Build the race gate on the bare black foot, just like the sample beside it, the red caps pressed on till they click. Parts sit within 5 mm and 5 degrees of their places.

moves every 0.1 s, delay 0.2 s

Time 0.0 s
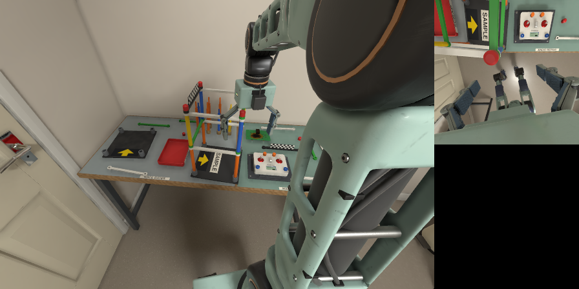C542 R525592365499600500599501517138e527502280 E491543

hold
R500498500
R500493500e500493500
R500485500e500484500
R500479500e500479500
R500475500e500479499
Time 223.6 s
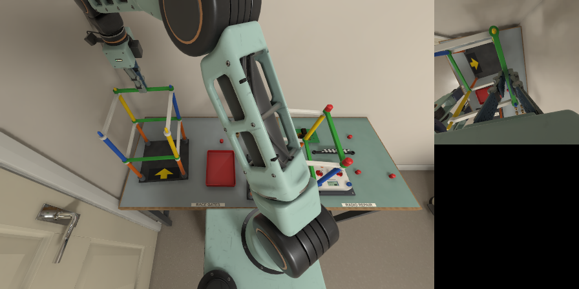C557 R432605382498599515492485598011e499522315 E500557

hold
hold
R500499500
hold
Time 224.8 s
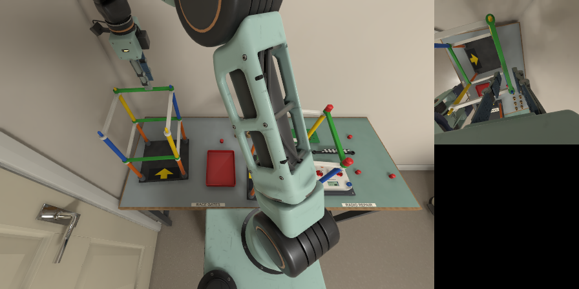C557 R444597383498599515493485599032e509514310 E500557

R553505502498501499500
R553507501
R553509501499501500500
R553511501499501499500
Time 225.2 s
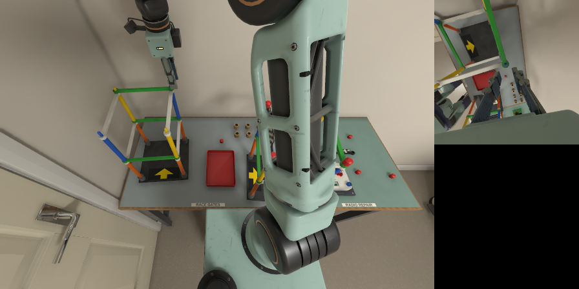C557 R468599383498599513493487599032e520508305 E500557

R552512501498501499500
R552514501
R551515501
R550517500499501500500
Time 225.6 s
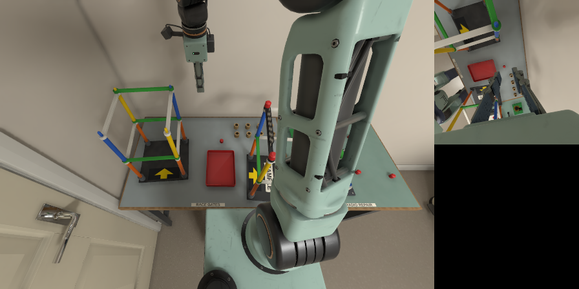C557 R490604384499599511495489599032e528505301 E500557

R549518500498501500500
R551520501498501499500
R550521501
R548521500499501499500
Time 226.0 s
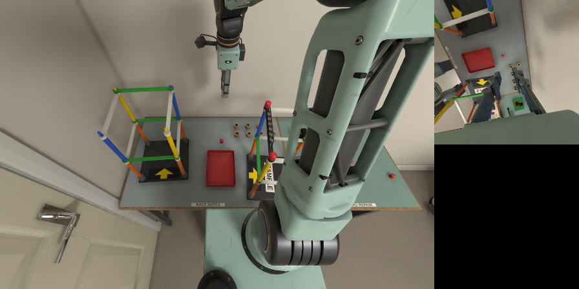C557 R513611384498600509496491599032e534505301 E500557

R549522499
R548522499499500500500
R548523499499501500500
R548524500499501500500
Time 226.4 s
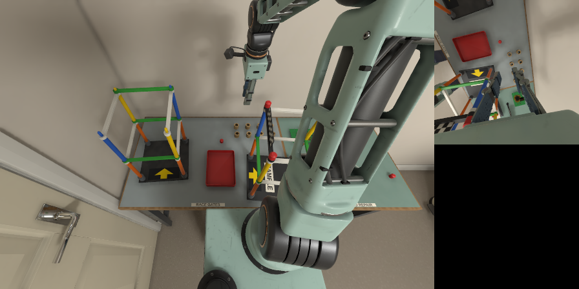C557 R534621384499600508497492600032e541507304 E500557

R547524499499501499500
R547523498499501499500
R547523497
R548524497499501500500
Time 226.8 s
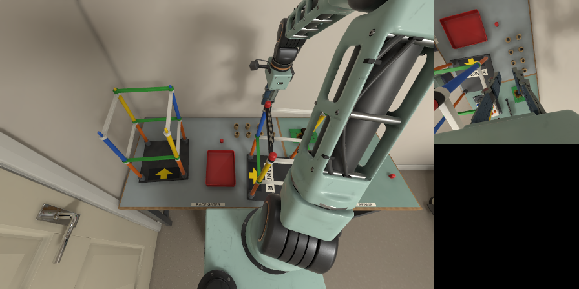C557 R555631384499600506498494600032e549511310 E500557

R548524497
R548523497499500499500
R548522495499501499500
R548522494499501500500e522517510
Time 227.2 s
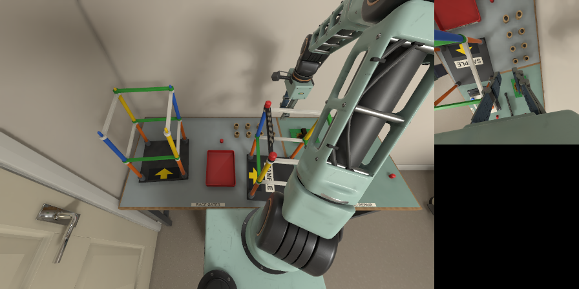C557 R576642383499600504499496600032e560517315 E500557

R549522494499501500500e523518509
R548520494e526519506
R549519492499501499500
R549518491
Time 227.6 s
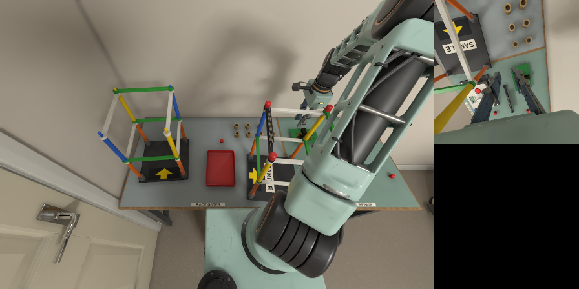C557 R597651381499600502500498600032e571526318 E500557

R550518491
R550518490499501499500
R549518489
R548518490
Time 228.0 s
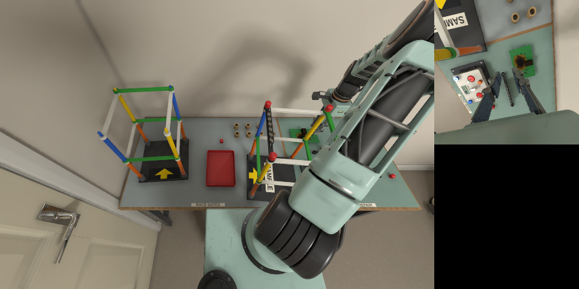C557 R619659377499600501501499600032e584536319 E500557

R548520489
R546523489
R543526489
R533527492
